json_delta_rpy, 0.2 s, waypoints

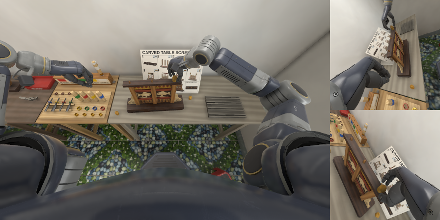R 523 -51 277, 2 3 -100, 83 56 3, 32, tips 14 23 124, 24 70 125, 5 70 125, -10 40 59, -22 40 54. L 444 360 308, 4 -7 -100, -56 83 -9, 0, tips 15 -44 124, 24 -52 126, 6 -53 125, -10 -41 61, -21 -41 55. Base. Head 0 62. Camera 98 1 707, 47 0 -88, 0 -100 0

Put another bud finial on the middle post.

{"right": {"position": {"x": -0.2, "y": 0.0, "z": 0.1}, "rotation": {"roll": 0.0, "pitch": -0.1, "yaw": 0.0}, "grip": 0.34, "thumb": {"thumb_x": 0.2, "thumb_y": -0.1, "thumb_z": 1.0}, "index": {"index_x": 0.0, "index_y": 0.0, "index_z": 1.0}, "middle": {"middle_x": 0.2, "middle_y": 1.4, "middle_z": 0.0}, "ring": {"ring_x": 0.0, "ring_y": -0.5, "ring_z": 3.9}, "little": {"little_x": 1.2, "little_y": -0.5, "little_z": 4.2}}, "left": {"position": {"x": -0.2, "y": -0.1, "z": -0.3}, "thumb": {"thumb_x": 1.0, "thumb_y": -3.8, "thumb_z": -1.1}, "index": {"index_x": -0.8, "index_y": 2.7, "index_z": -0.9}, "middle": {"middle_x": -0.1, "middle_y": 1.2, "middle_z": -0.6}, "ring": {"ring_x": -0.1, "ring_y": -0.2, "ring_z": 0.0}, "little": {"little_x": 0.3, "little_y": 0.0, "little_z": -0.1}}, "base": {"forward": -0.1, "left": 0.0, "turn_left": 0.0}}
